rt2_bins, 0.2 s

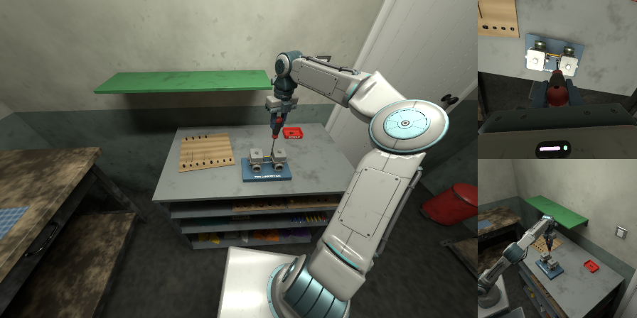R 583 78 294, -1 0 -100, 45 -89 0, 31. Camera 3 161 672, 69 9 -72, 13 -99 0

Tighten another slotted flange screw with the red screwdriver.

0 126 127 128 128 128 128 202
